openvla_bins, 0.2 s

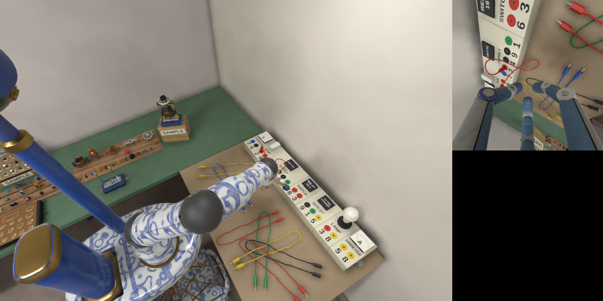R 179 121 1005, 17 24 96, -91 42 5, 21, tips 0 -18 147, 16 9 147, -16 9 146. Base. Camera 1052, -10 -64 -76

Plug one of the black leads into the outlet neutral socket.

128 128 128 128 128 128 38 128 128 128 128 128 128 128 128 128 127 93 128
